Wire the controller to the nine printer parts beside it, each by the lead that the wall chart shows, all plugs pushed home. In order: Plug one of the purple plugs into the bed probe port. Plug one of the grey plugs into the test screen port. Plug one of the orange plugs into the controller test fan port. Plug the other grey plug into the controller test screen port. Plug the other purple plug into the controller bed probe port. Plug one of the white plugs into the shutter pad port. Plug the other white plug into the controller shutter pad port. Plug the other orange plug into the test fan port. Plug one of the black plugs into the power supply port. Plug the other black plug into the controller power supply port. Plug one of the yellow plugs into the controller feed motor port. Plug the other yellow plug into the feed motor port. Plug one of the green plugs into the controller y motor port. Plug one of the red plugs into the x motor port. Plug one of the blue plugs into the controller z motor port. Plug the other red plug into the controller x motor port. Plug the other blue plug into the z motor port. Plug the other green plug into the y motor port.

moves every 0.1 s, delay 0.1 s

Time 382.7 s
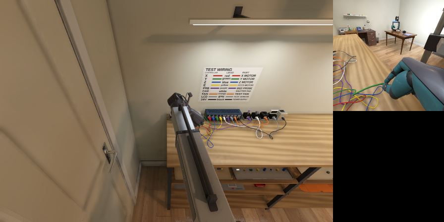C539 R555658416547582533559500419000t515539622i517552620m507532570r492528564l483531556e516619396

R519512495498509503500
R520513494498508503500
R521513494498508503500
R522514493498508503500
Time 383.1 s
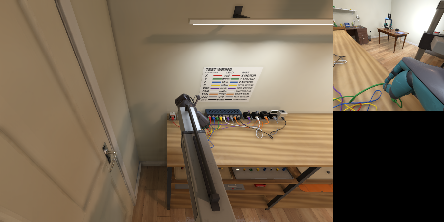C539 R564664413546585525548500412000t515539622i518551620m507532570r492528564l483531556e525622399

R524516492498508503500t506536479
R525517492498508503500
R525517492498508504500
R524518492498508504500
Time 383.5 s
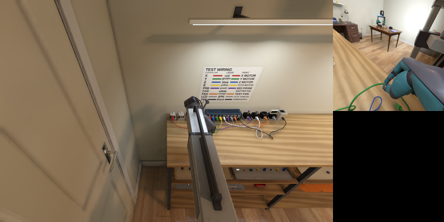C539 R574671410545588517537500407000t515539622i518551620m507532570r492528564l483531556e536627401

R524518493499507504500
R523519493499507505500
R522520493498507505500
R521519493498506505500
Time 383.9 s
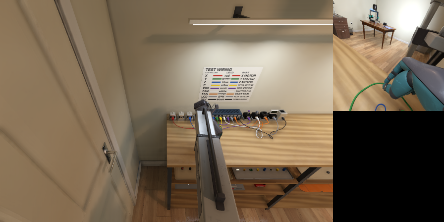C539 R584679406540591511526500403000t514539622i518551620m507532570r492528564l483531556e549632402

R521518493499506505500
R520518494499506505500
R520518495499505505500
R520519495499505505500
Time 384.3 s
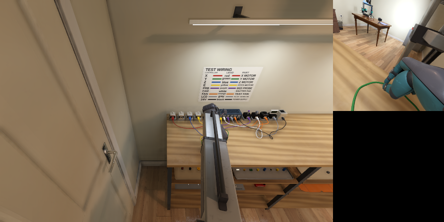C539 R593688403534594506517500402000t514539622i518551620m507532570r492528564l483531556e561638402

R518519494499505504500
R518519495500504504500
R518519495500504504500
R517518496499504504500
